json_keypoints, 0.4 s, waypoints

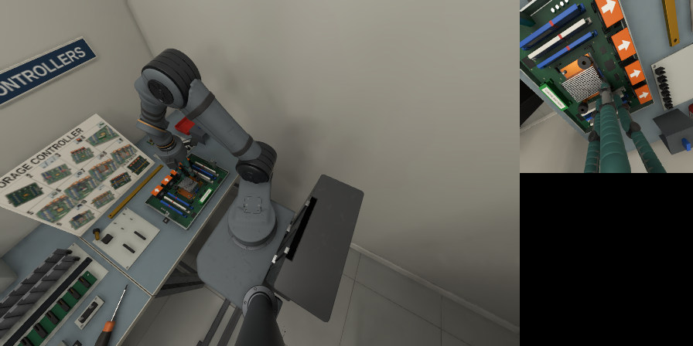R 462 -81 67, 0 0 -100, 97 25 0, 28. Base. Camera -27 110 751, 25 -44 -86, -87 -49 0
{"arm": {"points": [461.6, -81.4, 187.1, 438.3, -87.2, 67.1, 484.7, -75.1, 67.1]}, "base": [0.0, 0.0, 0.000]}

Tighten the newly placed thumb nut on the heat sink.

{"arm": {"points": [461.3, -81.7, 186.8, 447.1, -74.6, 66.8, 475.8, -88.2, 66.8]}, "base": [0.0, -0.1, 0.000]}
